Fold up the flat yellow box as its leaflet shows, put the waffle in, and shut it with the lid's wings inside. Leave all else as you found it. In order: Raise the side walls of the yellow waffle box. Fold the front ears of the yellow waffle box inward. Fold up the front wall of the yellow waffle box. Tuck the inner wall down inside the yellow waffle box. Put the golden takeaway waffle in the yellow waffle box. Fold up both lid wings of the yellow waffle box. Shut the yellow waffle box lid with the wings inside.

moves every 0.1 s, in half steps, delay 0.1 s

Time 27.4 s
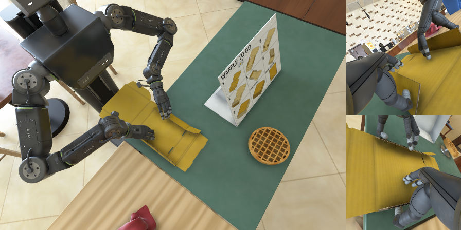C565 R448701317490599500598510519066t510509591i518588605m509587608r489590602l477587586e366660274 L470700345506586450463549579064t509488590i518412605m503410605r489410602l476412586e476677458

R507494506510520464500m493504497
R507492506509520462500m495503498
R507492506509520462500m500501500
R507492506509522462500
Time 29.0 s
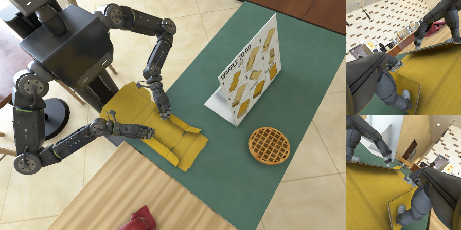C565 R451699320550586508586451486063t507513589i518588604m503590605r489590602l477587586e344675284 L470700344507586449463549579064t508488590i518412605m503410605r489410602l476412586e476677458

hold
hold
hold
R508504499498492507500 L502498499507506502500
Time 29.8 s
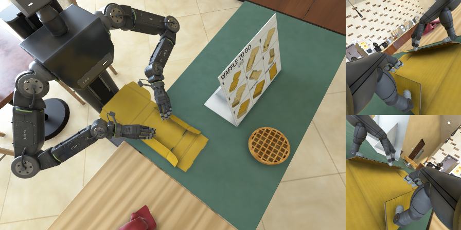C565 R452698319542590511591458496066t511511590i518588604m503590605r489590602l477587586e346668279 L471698345501590456470542585066t511489590i518412605m503410605r489410602l476412586e481671458

R480490486499470498500 L507490523500528500500
R479494485499474492500 L509494524492524497500
R478498483498480484500 L510498526484520493500
R478502481496484478500 L512500525479516491500
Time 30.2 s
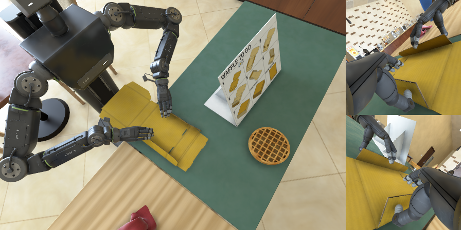C565 R449697317542589517590456509066t512510591i518588604m503590605r489590602l477587586e343662276 L472697348496589455482544588066t512490591i518412605m503410605r489410602l476412586e484664461

R478500483496486478500 L512498525480514488500
R489476476492490490500 L518474519494510490500
R498448473491494504500 L525448510507508491500
R507422469487496516500 L531424503519506493500
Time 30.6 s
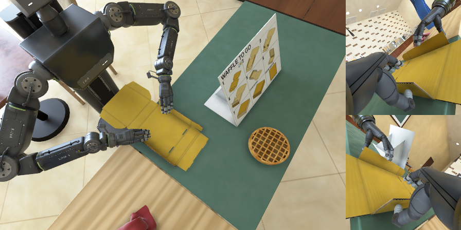C565 R447694313548586517585449517067t513510591i518588604m503590605r489590602l477587586e338655275 L475694351498586449491551586066t512490591i518412605m503410605r489410602l476412586e483658467

R508418471486496520500 L530418501523504493500
R505436481489496517500 L520436503519502495500e528436485
L510464503
hold
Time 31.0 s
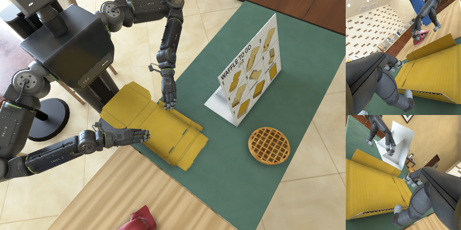C565 R448684309540591512588458521067t513510591i518588604m503590605r489590602l477587586e341646272 L479684352500591458494542591066t512490591i518412605m503410605r489410602l476412586e488649465

hold
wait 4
Lt501501503
Lt502506509
Lt502513512
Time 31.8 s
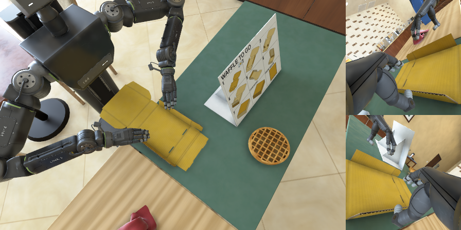C565 R448684309539591512589459522067t513510591i518588604m503590605r489590602l477587586e341645271 L479684352500591459494541591067t513491592i518412605m503410605r489410602l476412586e489646465

Lt499518509
Lt498515504
hold
Lt500503500
hold
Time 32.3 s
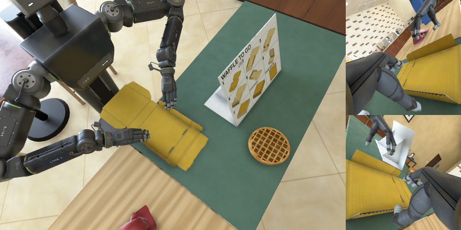C565 R448684309539591512589459522067t513510591i518588604m503590605r489590602l477587586e341645271 L479684352500591459494541591081t513510603i518412605m503410605r489410602l476412586e489646465

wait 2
R512500482499506515500t501498505i495494501m500473496r500476500l501484505e525490492 L481498490505514502500t500492501i500503500m500504500r500503500l500502501
R527500464498514529500t501492512i495499500m501448470r501447479l504456498e551482487 L464498480508526505500t500486501i500509500m500509500r500509500l500506503
R537500447497518542500t500484513i496502499m502452458r502447456l506447475e571476483 L452500469512536508500t500484501i500511500m500512500r500512500l500508504
R542500443495520547500t501482508l504463460e582482485 L446502467514538509500t500487500m500512500r500512500
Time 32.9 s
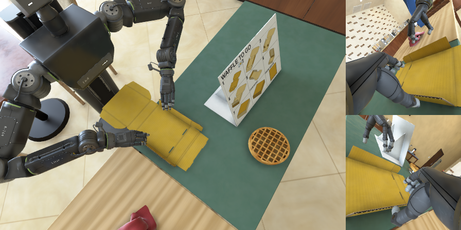C565 R450684306532594510593467518049t514506599i514584606m504550591r492551595l479557593e344644270 L476684350496592462501538592071t513501604i518419606m503416605r489416602l476416588e490646462

R541498441495520547500t499488502r500494474e584484489 L444500466514538509500t500488500i500509499m500512500r500512500l500506503
R542498443495520547500t499494499m500499495r501500493l500500485e591480492 L442500467514540508500t500494500i500512500m500512500r500512500l500509502
R542498443495520547500l500500494e595482497 L442500467514540508500t500496500i500502500m500501500r500506500l501509502
R542500443495520547500r501500498l501500496e600482502 L445504468514538508500t501486498i500506500m500502500r500504500l501508501
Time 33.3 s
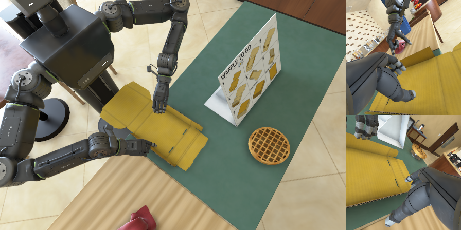C565 R456685296507600506599492508060t513490603i513589604m505537563r491534559l482532553e357641268 L467684345484594471519532593045t513489604i518432605m503431605r489431602l477426592e495644452

R544502442495520547500l500501498e599480506 L459520477511528506500t500499500i500502500m500502500r500502500l500502500
R543502440493520548500r500500498 L476538488t499500500i500505500m500505500r500503500l500504500
R543502440493520548500 L489554498t499505501m500505500
R541504445494520545500r500500499e604464524 L496560501t500489498i500506499m500502499
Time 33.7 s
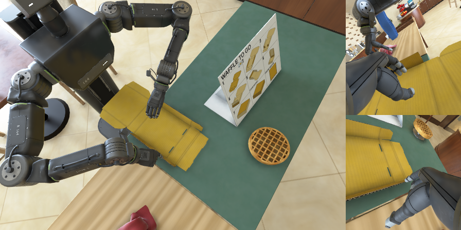C565 R463685285478597504597522496061t512489603i513589604m505537563r492533557l482533551e376637270 L461689341477595480532527591039t512486604i518435605m503433605r489434602l477432592e497646442

R528520461496514534500e582468522 L499562503t502474493i499513498m500505499
R515538479e553476516 L498562501t500502500i500499500m500501500
R503554490e527496509 L496556501
R499558496 L496548501
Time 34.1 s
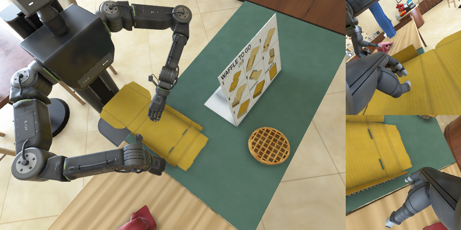C565 R467690280464593505593536490061t512489603i513589604m505537563r492534556l482533551e386633272 L461699341477595480532527591029t513478603i518438605m504436605r489435602l477433592e496650442

R497544499 L498530501
hold
L499510503
hold
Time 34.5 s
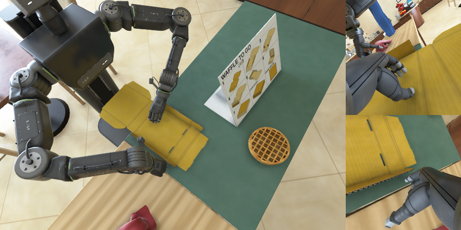C565 R466695280464593505593536490061t512489603i513589604m505537563r492534556l482533551e387634273 L461702341477595480532527591036t513484604i518435605m503436605r489435602l477433592e495651441

Lt499504501
R500500500
R511498506 Lt499505501
R530492516 Lt499506501
R544486530
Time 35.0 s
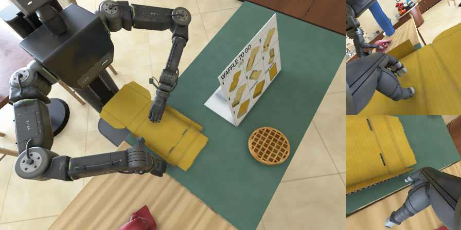C565 R467695281464593505593536489061t512489603i513589604m505537563r492534556l482533551e388635273 L461702341478595480532527591035t513483604i518435605m503436605r489435602l477433592e495651441

R547482544 Lt499507501
R537482556
R521482565 Lt498508501
R503484569
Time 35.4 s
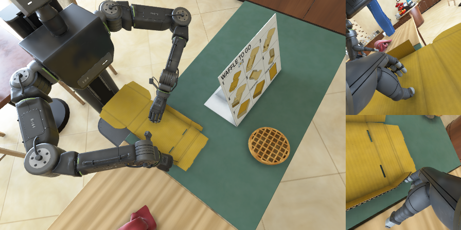C565 R473693286464593505593536489061t512489603i513589604m505537563r492534556l482533551e394634276 L461702341478595480532526591035t513483604i518435605m503436605r489435602l477433592e495651441

R486488568 Lt498509501
R470492561e489490494
R456496552500500500500e473488487 Lt498509501
R445500536 Lt498510501
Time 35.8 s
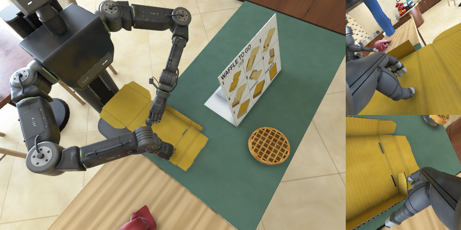C565 R473691297465593504593536489061t512489603i512589604m505537563r492534556l482533551e395633276 L461702341478595480532527591036t513484604i518435605m503436605r489435602l477433592e495651441

R440504523
R446500517 Lt497511501
R460490520
R475480525e492484495 Lt497511501
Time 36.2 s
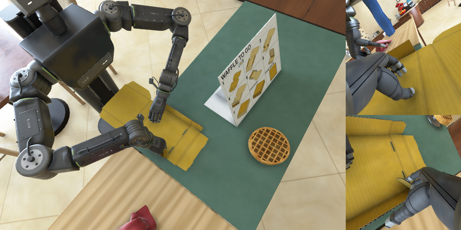C565 R463692302465594504593535489061t512489603i513590603m505537563r492534556l482533551e388632273 L461702341478595480532527591036t513484604i518435605m503436605r489435602l477433592e495651441

R484474530i500498501e500468500 Lt498512500e498510501
R502458533e518454508
R529432540e541428523
R562428549500498500500i500501500e568434538 Lt497513500
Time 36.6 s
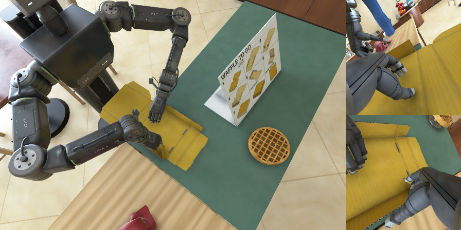C565 R461688305465594504593535489061t512489603i513589604m505537563r492534556l482533551e388628273 L461702341478595480532527591036t513484605i518435605m503436605r489435602l477433592e495652441

R593452556500492500500i500501500
R612486562500486500500
R622510566500482500500
R623520568500482500500 Lt498513500
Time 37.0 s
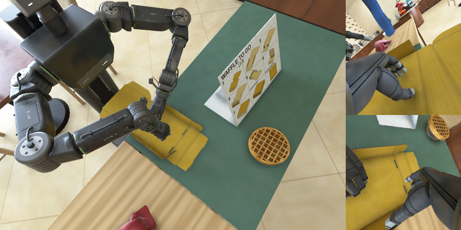C565 R475680315464593503593536493061t512489603i513589604m505537563r492534556l482533551e405621283 L461702341478595480532527591036t513485604i518435605m503436605r489435602l477433592e495652441

R623520568499480498500 Lt498514500
R623522568499480498500e606528613
R625522567499480498500e602540630
R603530556499484498500
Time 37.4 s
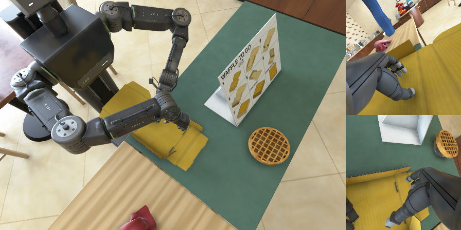C565 R493682324463593499593537502061t512489603i513589604m505537563r492534556l482533551e418625295 L461702341478595480532527591036t513485604i518435605m503436605r489435602l477433592e495652441

R566544537 Lt497515500
R528558517
R508564505
R498554488 Lt497516500
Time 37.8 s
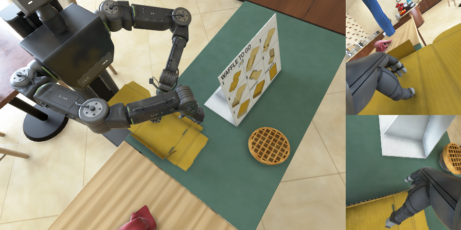C565 R506688331463593497592537508061t512489603i513589604m505537563r492534556l482533551e428631311 L461702341478595480532527591036t513484604i518435605m503436605r489435602l477433592e495652441

R493530466 Lt497517500
R483506446
R470490441e471486447
R456484446e461478434
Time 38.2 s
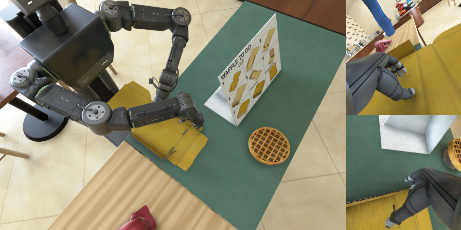C565 R505694327464593497593537508061t512489603i513589604m505537563r492534556l482533551e428635309 L461702341478595480532527591036t513484604i518435605m503436605r489435602l477433592e495652441

R442484460e452474426 Le500504500
R433486477e449476430
R429488493e449478436
R430494512e457482450 Lt496517500
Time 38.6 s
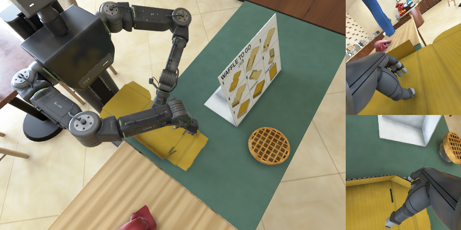C565 R498692320464593496593536508062t512489603i513590603m505537563r492534556l482533551e421631298 L461702341478595480532527591037t513485604i518435605m503436605r489435602l477433592e496652441

R438496528i499498501e467488464 L499510503
R449500541e476488477
R461504549i500497501
R469500547
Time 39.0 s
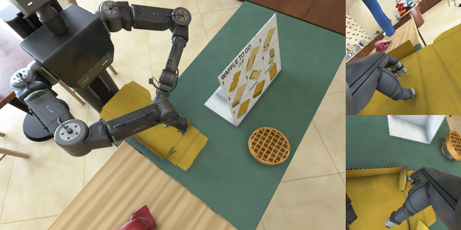C565 R488691323465593496593536508061t512489603i512590603m505537563r492534556l482533551e415629291 L461702341478595480532527591037t513485605i518435605m503436605r489435602l477433592e496651441

R470490533
R469480519i501501500
R469474508
R468458489i501503499
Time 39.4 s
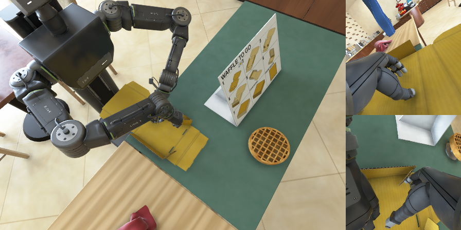C565 R482690329464593496593536508060t512489603i512586605m505537563r492534556l482533551e413626289 L461702341478595480532527591037t513485605i518435605m503436605r489435602l477433592e495651441

R470432462
R474426450
R484444459
Lt496516499
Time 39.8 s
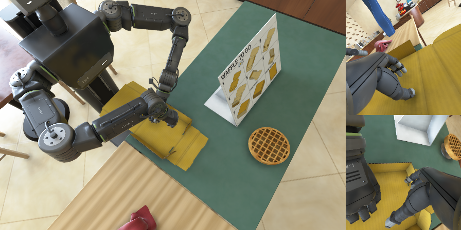C565 R478682325464593497593536508060t512489603i513587605m505537563r492534556l482533551e408623285 L461701341478595480532527591037t513485605i518435605m503436605r489435602l477433592e495651441

R497490493500500500500
hold
Lt496516499
R503498497500502500500 L499508503
